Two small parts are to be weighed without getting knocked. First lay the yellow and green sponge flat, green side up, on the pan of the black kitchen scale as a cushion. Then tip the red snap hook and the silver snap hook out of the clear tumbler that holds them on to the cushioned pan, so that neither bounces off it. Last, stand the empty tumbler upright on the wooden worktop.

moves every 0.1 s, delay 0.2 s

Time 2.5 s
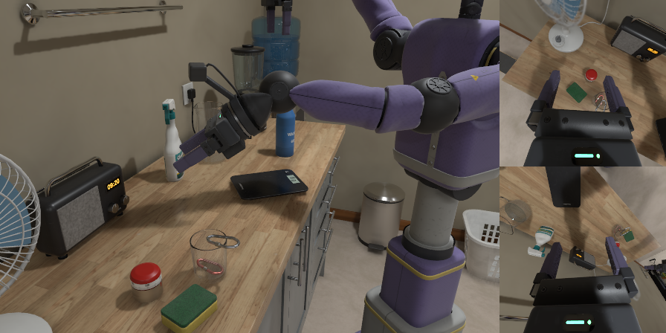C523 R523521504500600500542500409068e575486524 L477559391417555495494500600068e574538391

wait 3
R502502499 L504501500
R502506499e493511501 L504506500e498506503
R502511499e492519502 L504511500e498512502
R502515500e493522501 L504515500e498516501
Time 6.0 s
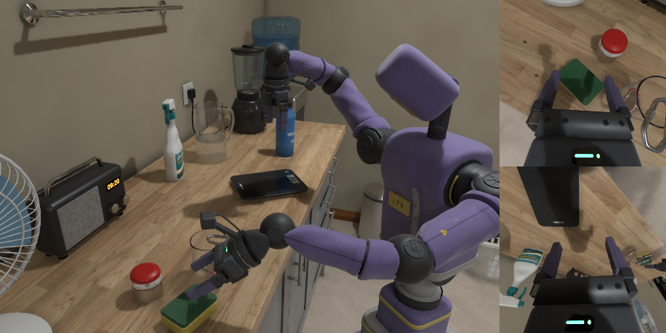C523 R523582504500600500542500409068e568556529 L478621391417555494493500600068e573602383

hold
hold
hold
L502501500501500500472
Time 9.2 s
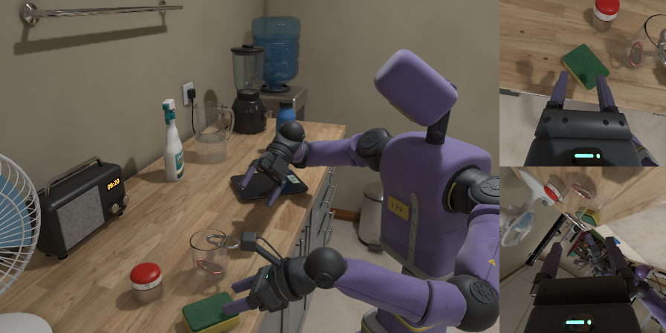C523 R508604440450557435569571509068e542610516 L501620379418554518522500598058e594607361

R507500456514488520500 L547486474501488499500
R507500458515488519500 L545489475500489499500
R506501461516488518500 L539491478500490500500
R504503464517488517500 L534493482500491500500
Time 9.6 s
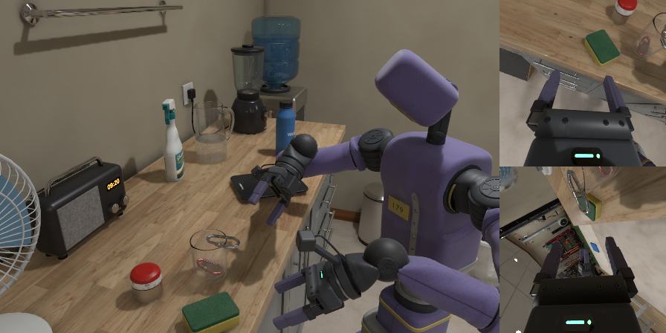C523 R511604420446554435541584536068e534609497 L521614367416554503504500600068e613603353

R502505467519488516500 L528495485500494499500
R500506470519488516500 L522496489500496499500
R499507473520488515500 L513498495
R497509477521489513500
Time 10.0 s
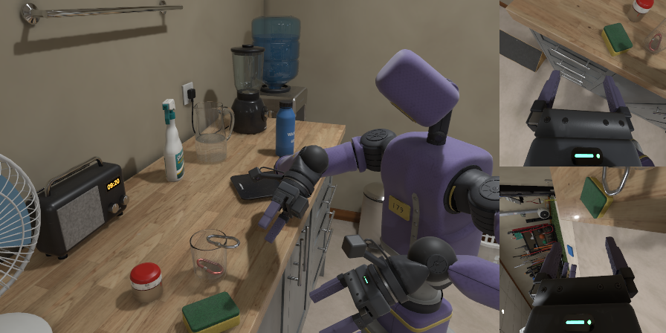C523 R512606404444557440511577563068e531604481 L533612360416554495493500600068e626600351

R494511481521488512500 L501499501
R492513485522488511500
R491515490522488510500
R489517493522488509500
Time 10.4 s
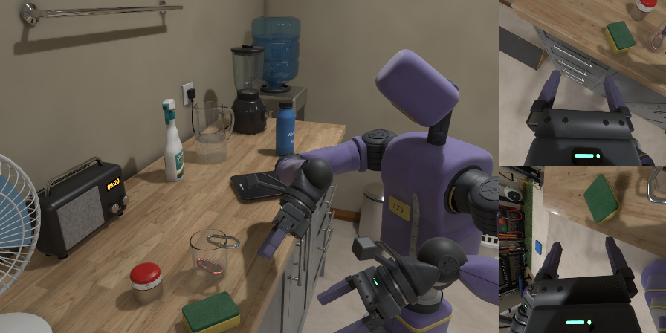C523 R510610394443564448487556582068e532600473 L534612359416554494493500600068e627599351

R486518497521488508500
R485519501520489507500
R486518504517490505500
R486516507515492504500
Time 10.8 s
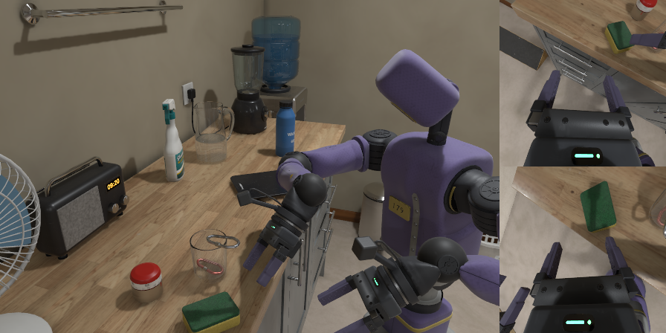C523 R505618390443572460463521591068e534595464 L534612359416554494493500600068e627599351

R488514507512493503500
R491511506509495502500
R495506505505497502500
R499501503502499501500
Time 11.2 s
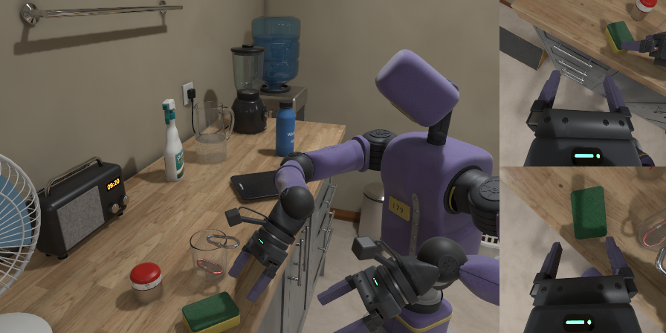C523 R499625392444576468452502588068e534595462 L534612359416554494493500600068e627599351

hold
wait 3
R501499503 L501499502
R501499504 L501499503
hold
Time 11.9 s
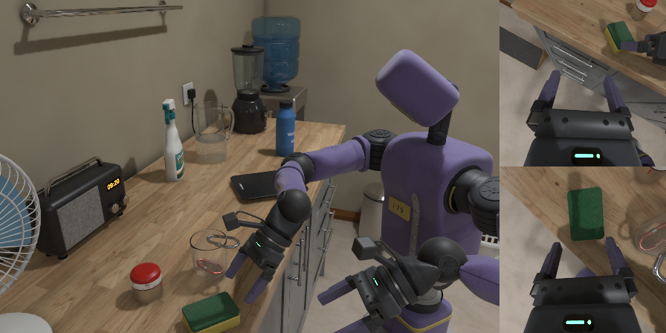C523 R499625392444577469452500587068e534595462 L534612359416554494493500600068e627599351

L501499502
hold
hold
R496502502500501500500
R491505502500502500500
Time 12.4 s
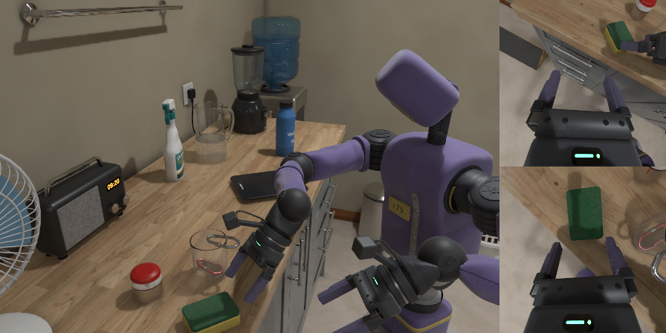C523 R499625392444577469452500588068e534595463 L534612360416554494493500600068e627599351

R490509500
R491512497499500500500
R490514496
R490515496
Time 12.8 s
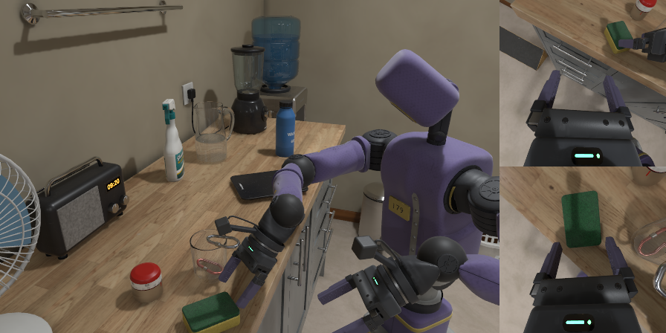C523 R494629391443577470453500588068e535597461 L534612360416554494493500600068e627599351

R490514496
R491513496
R492511497
R494509498500500500497
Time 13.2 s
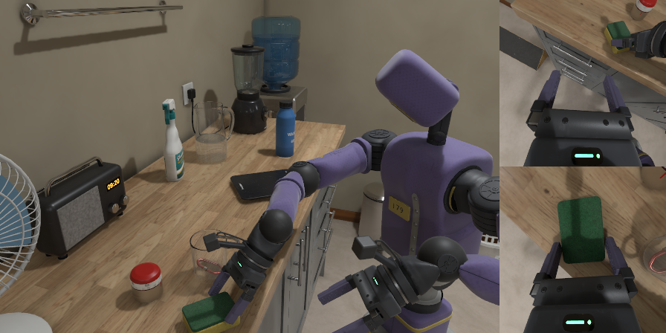C523 R490635389443577470453500588068e537599457 L534612360416554494493500600068e627599351

R497506500
R500503501
R502500502499500501497
R502499503
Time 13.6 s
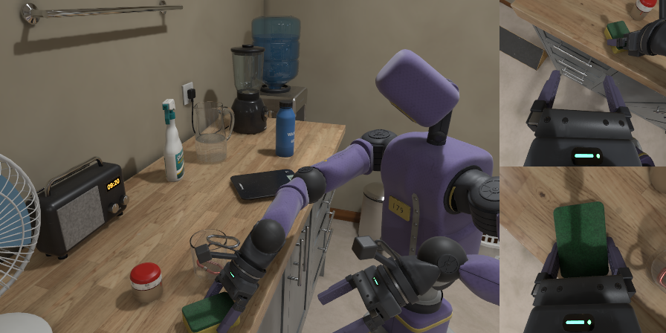C523 R487639387444577470453500588065e540600452 L534612360416554494493500600068e627599351

R502499503500500500497
hold
hold
R502499503500500500497
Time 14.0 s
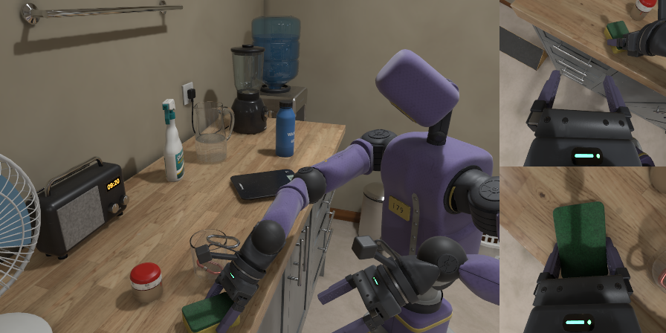C523 R487639387443577470453500588060e540600452 L534612360416554494493500600068e627599351

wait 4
R503499504
hold
hold
hold
R506490504
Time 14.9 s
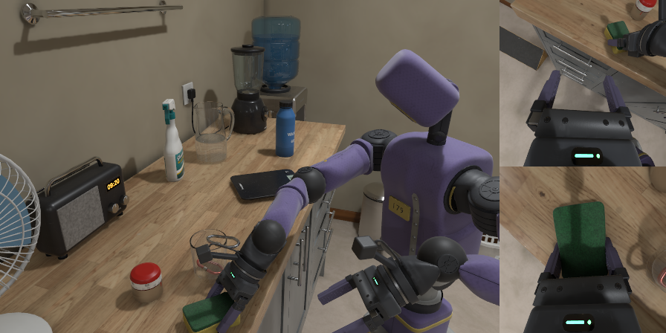C523 R487639388443577470453500588059e540600453 L534612360416554494493500600068e627599351

R511479505
R515471507
R517466509
R520461513500501500500
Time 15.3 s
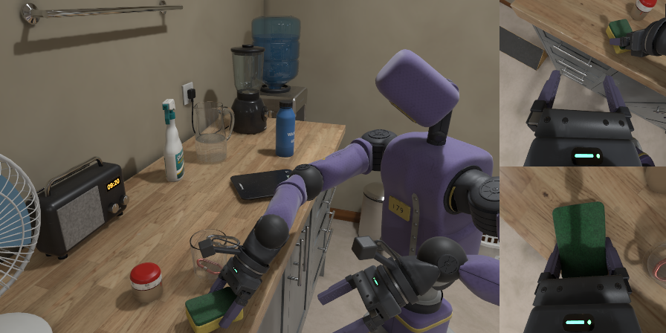C523 R489635388443577470453500588059e538599455 L534612360416554494493500600068e627599351

R522457519500503500500
R522456529500509499500
R520458539500515499500
R516463548500518500500
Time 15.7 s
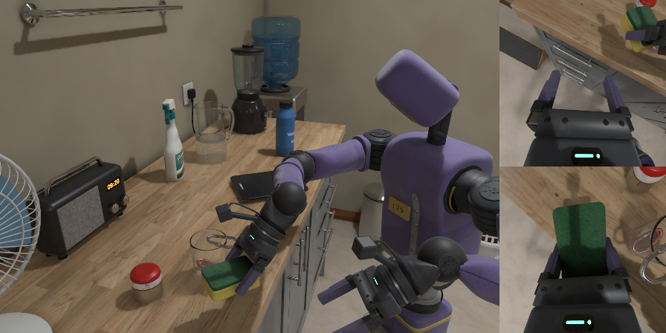C523 R498616395442576472456500590059e533590464 L534612360416554494493500600068e627599351

R511470555500519500500e494483526
R506478561501520499500e497477533
R503484564501520499500e500474541
R501490565501520499500e505473545
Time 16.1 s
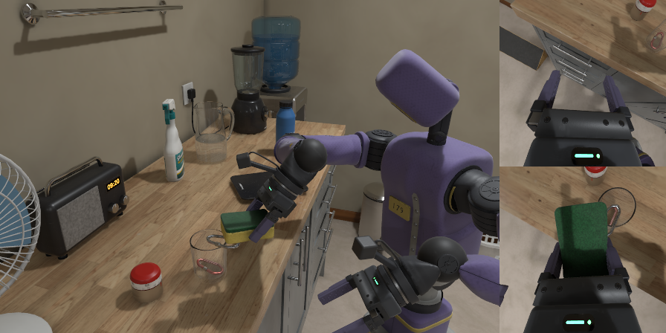C523 R504602416436576487481501598059e531582478 L534612360416554494493500600068e627599351

R500495566501520499500e510475546
R499498566501519499500e514480546
R499501566500518499500e516488545
R500504566500518499500
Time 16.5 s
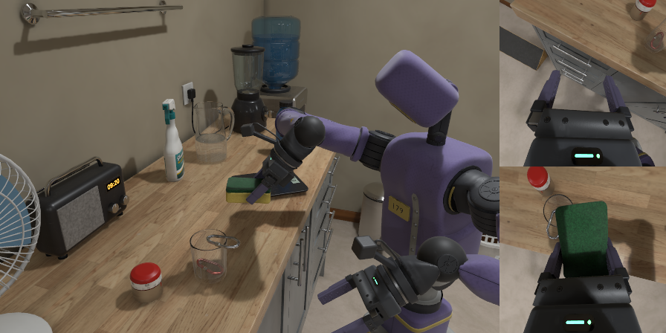C523 R504598444436576506510501599059e535571499 L534612360416554494493500600068e627599351

R500507566501518499500
R501510564501518500500
R502512564500517500500
R504514563500517500500
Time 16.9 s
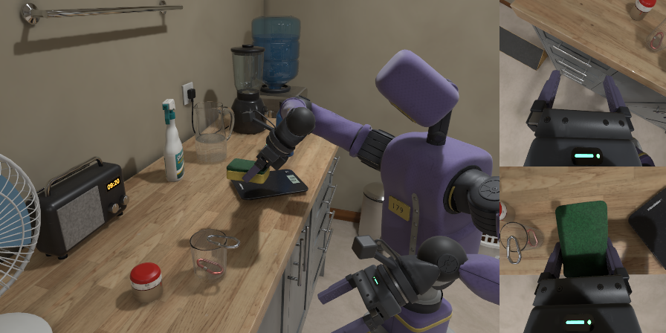C523 R504600468439577520532501595059e541573513 L534612360416554494493500600068e627599351

R506517562501518499500
R508520561501517499500
R510522559501517500500
R512524553501516500500
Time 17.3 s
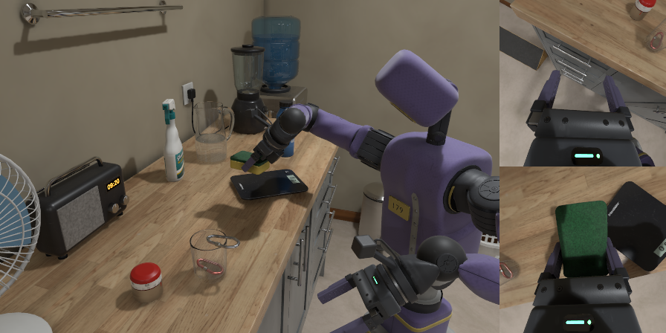C523 R506608498448577536558501582059e555586533 L534612360416554494493500600068e627599351

R513525547501515500500
R513525538501512500500
R513525529501508500500
R511525519500504500500
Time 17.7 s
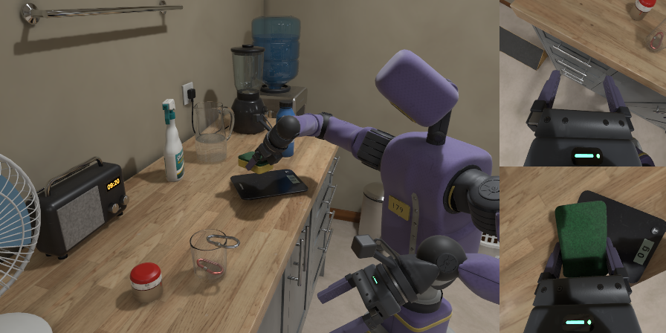C523 R510619520457577547575500567059e568594540 L534612360416554494493500600068e627599351

R507521511e512508503
R504512505
hold
R502500500
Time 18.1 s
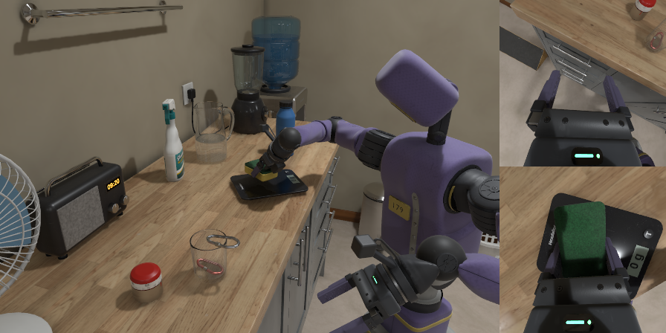C523 R514629528460577549578501563059e574598542 L534612360416554494493500600068e627599351

hold
L502499500
hold
R501499499
R500499498
R500499498
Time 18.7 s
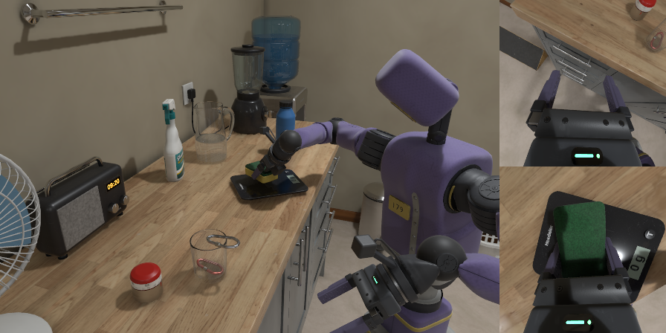C523 R514629528460577550578500563059e574598542 L534612360416554494493500600068e627599351

hold
hold
R501506500
R501512500501500500500
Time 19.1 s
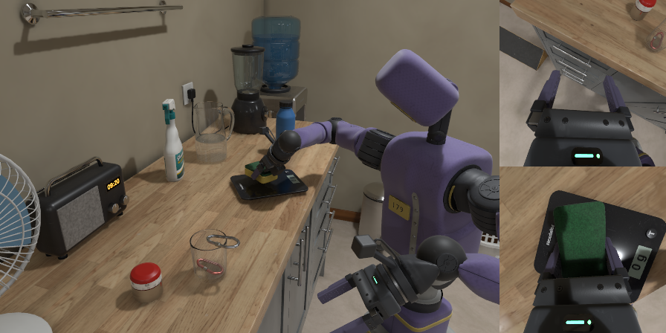C523 R514629527460577550578500563059e574598542 L534612360416554494493500600068e627599351

R501512500
R501509500500500500509
R502504500
hold
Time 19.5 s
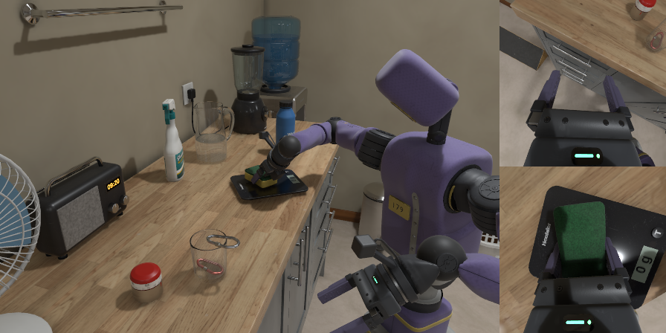C523 R513633527460576550578500563059e573597542 L534612360416554494493500600068e627599351

hold
hold
R501500500
hold
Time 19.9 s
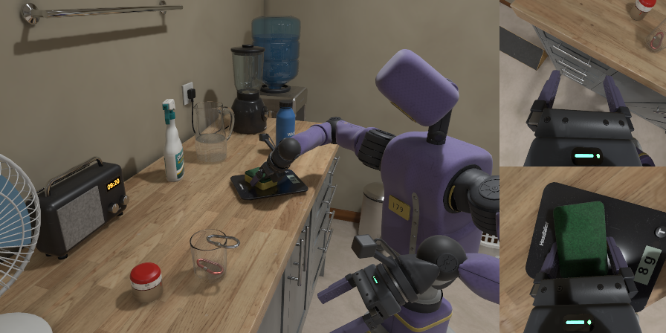C523 R514634527460577550578500563068e574597542 L534612360416554494493500600068e627599351

hold
hold
R504490496
R508480492
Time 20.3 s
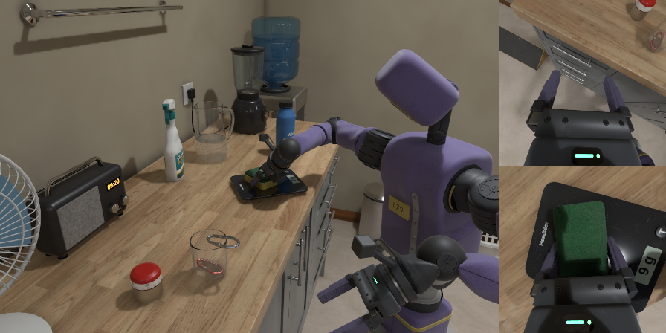C523 R514635527460577550578500563068e574597542 L534612360416554494493500600068e627599351

R511474488
R509471486500500501500
R497470483496501504500
R484471481491502506500
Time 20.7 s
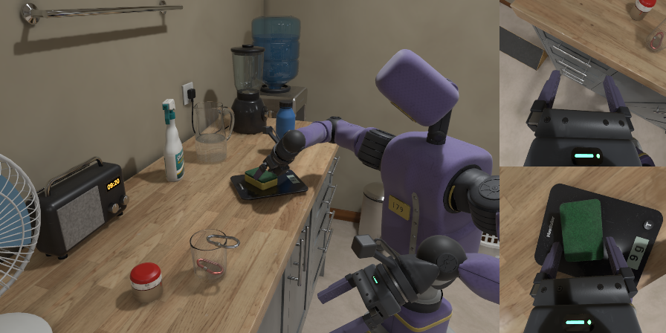C523 R517624522459576550578501563068e572596542 L534612360416554494493500600068e627599351

R475477479484505507500
R470482476479508508500
R468484472478510508500
R467484468477511507500
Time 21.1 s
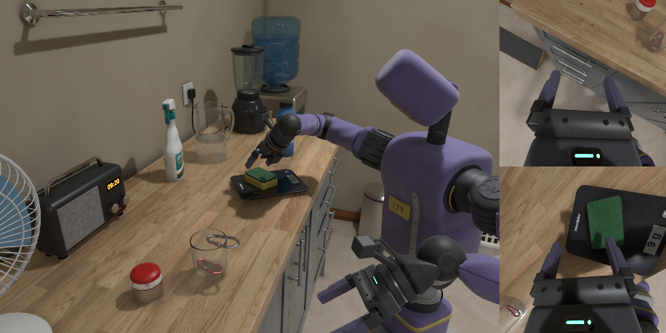C523 R508615514455581538580518557068e565593539 L534612360416554494493500600068e627599351

R466484463476511505500
R467484459476511504500
R471484455477512502500e474480472
R474484452477512500500e475481469
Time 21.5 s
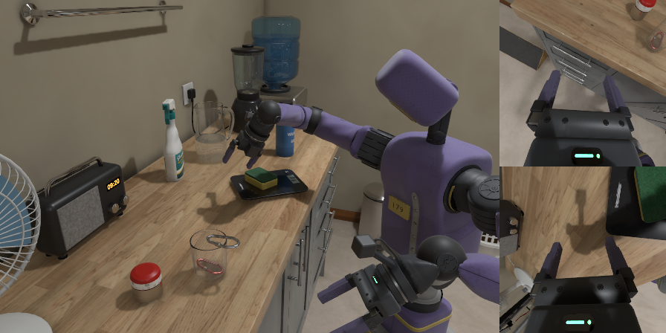C523 R491608497453587514586542528068e551584529 L534612360416554494493500600068e627599351

R479484449477512499500e477484467
R484487446476512497500e478488465
R488489444477512495500e481489463
R492492442478512493500
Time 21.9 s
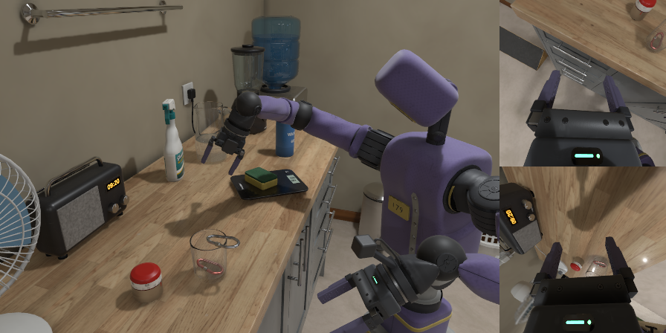C523 R481601475456589492590544496068e541577516 L534612360416554494493500600068e627599351

R496497441478513491500
R499502442479512489500
R500508447481511489500
R499514452484510489500
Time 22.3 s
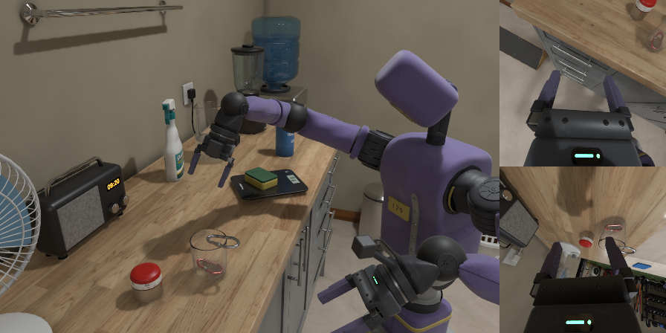C523 R478600449465589471591525468068e534575500 L534612360416554494493500600068e627599351

R498517460486508490500
R497519468488506491500
R496518477491505492500
R496516484494504494500
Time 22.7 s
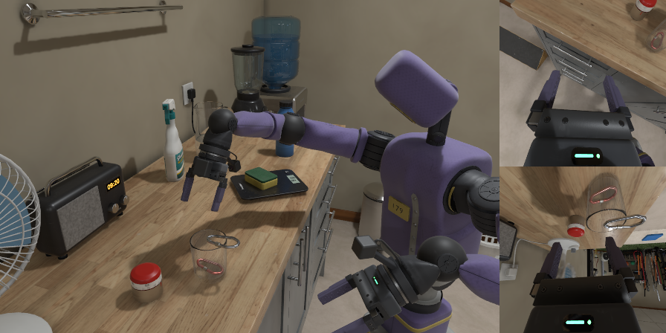C523 R476606431474586456588502453068e531579486 L534612360416554494493500600068e627599351

R498510492
R501504499499501500500
hold
hold
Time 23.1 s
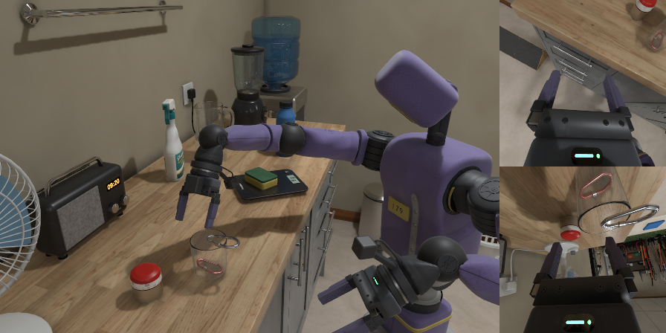C523 R474611426478585452586495450068e531582481 L534612360416554494493500600068e628599351

hold
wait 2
R503499503
hold
hold
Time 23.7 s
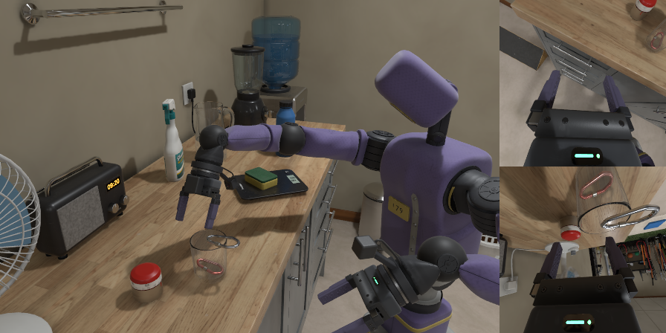C523 R474611426477585452586495450068e531582481 L534612360416554494493500600068e628599351

hold
R501506503
R500513504499500499500
R500514504
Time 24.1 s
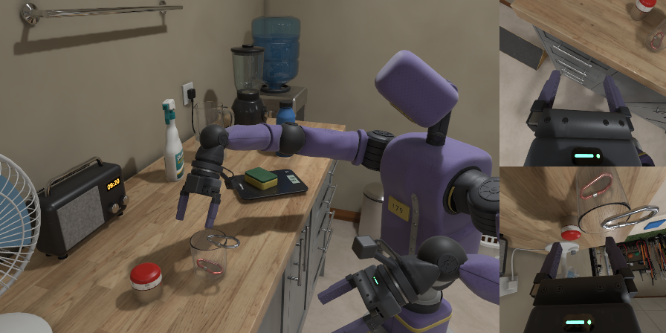C523 R474611426477585452586495450068e531582481 L534612360416554494493500600068e628599351

R502513503
R503511502
R503510501
R503508499
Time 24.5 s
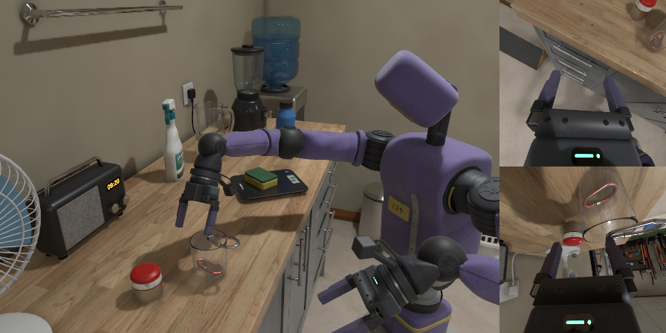C523 R474617427478585452586494450068e530585482 L534612360416554494493500600068e628599351

R503507498
R503507497
R503506497
R503503499
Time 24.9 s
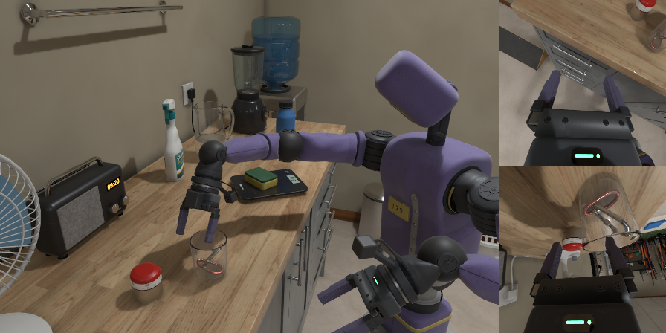C523 R474621426478585452586494450068e530587482 L534612360416554494493500600068e628599351

hold
hold
R503500502500500500460
R503500502500500500460
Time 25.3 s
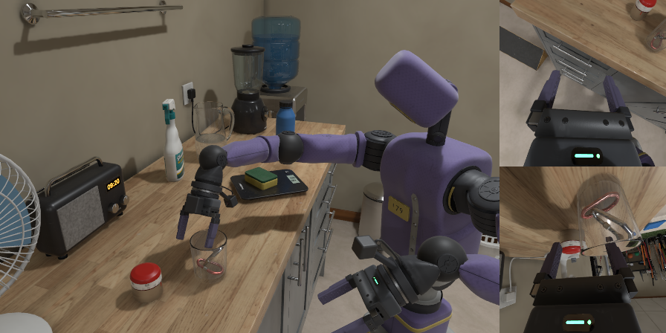C523 R474622425478585452586494450068e530588481 L534612360416554494493500600068e628599351

R502499501500500501460
R502499501500500501460
R503499502500500500463
hold
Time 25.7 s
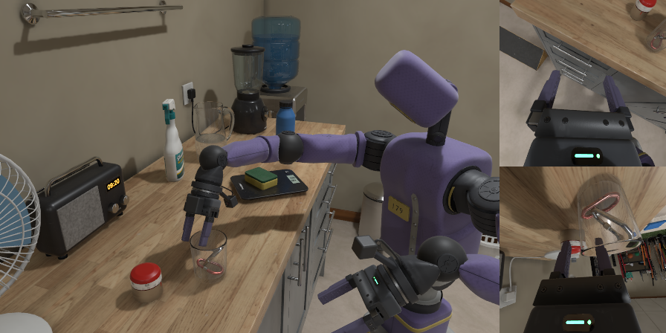C523 R474623425477585452586495450029e530588482 L534612360416554494493500600068e628599351

hold
hold
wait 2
R503492503
R503484506e501490498
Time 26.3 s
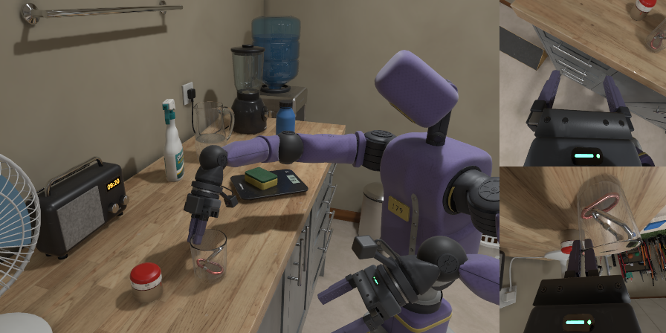C523 R474623425478585452586494450006e530588482 L534612360416554494493500600068e628599351

R504479512500501502500
R506477518501502504500
R508477523503503506500
R510477528505504508500
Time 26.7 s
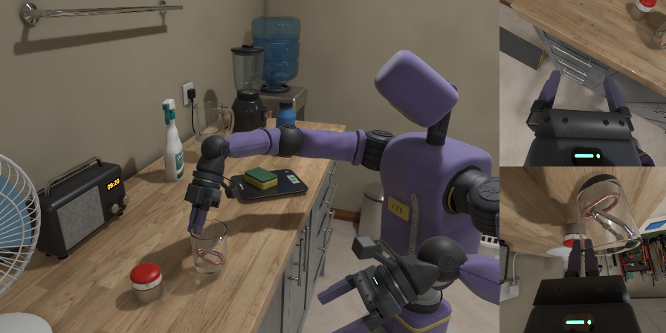C523 R474616428475585453586497449006e530584485 L534612360416554494493500600068e628599351

R511478535506504510500
R511480540506505510500
R512483546506505510500
R512485551507505510500
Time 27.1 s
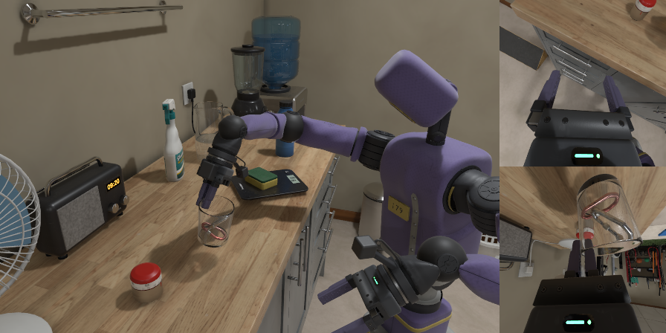C523 R479606443459583463581515444006e534579503 L534612360416554494493500600068e628599351

R513488554508506511500
R514492555508506512500
R514494556509506512500
R514495556510506511500
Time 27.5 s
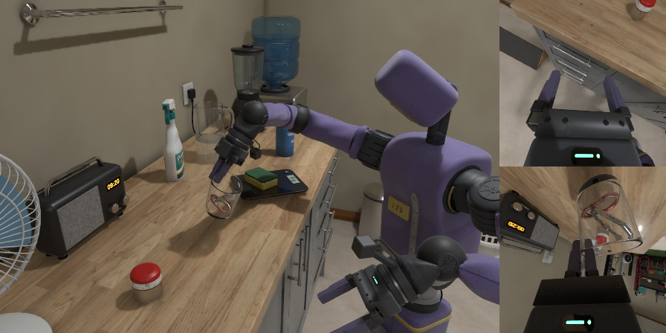C523 R484601466442578477572535440006e544581521 L534612360416554494493500600068e628599351

R514497556510506511500
R514497556510507511500
R514498557510507511500
R514500557511506511500
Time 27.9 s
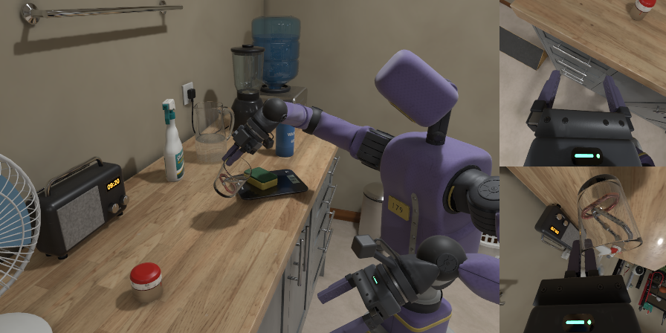C523 R489600488430571492561553441006e553586532 L534612360416554494493500600068e627599351

R514501557512506511500e537524516 Le497501500
R514501557512507511500
R514502556512507511500
R514503556512507510500
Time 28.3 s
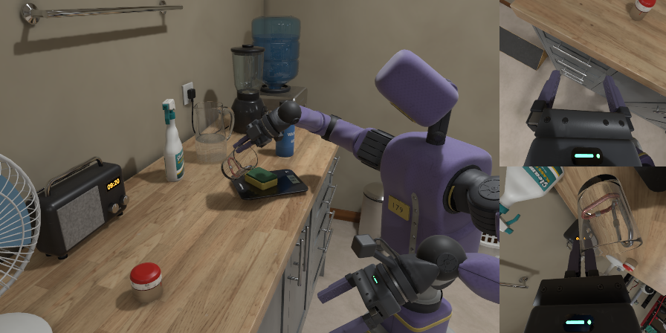C523 R496601516418556511543574447006e574598542 L534611360416554494493500600068e627599351

R514504555512507510500e538519501
R513504551513506510500e534517498
R511504530513504510500e523513496
R509504507514502509500e515512496
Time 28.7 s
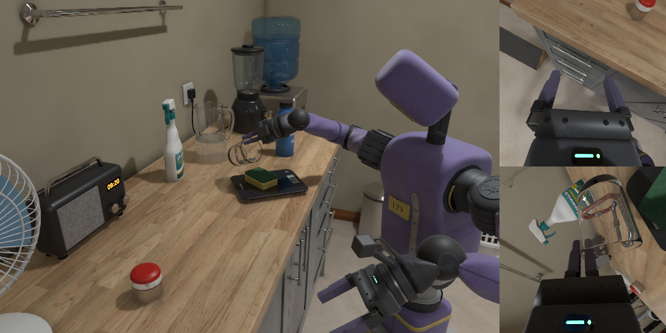C523 R500603536413541526528586457006e588604543 L534611360416554494493500600068e627599351

R507503495513501509500
R506503493512500509500
R506503494511499508500
R506503494509500507500
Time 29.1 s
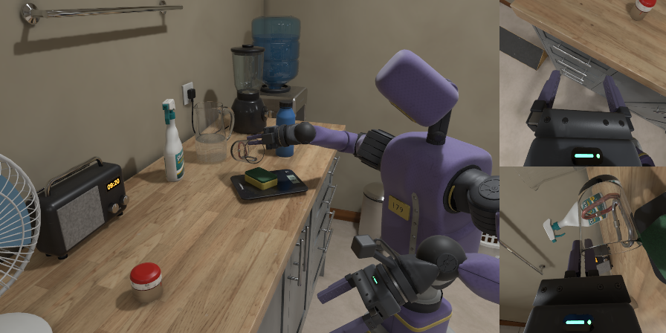C523 R503606540409520536512596476006e598612541 L534612360416554494493500600068e627599351

R505502495507500505500
R504501496506500504500
R503500498504500503500
R502499499
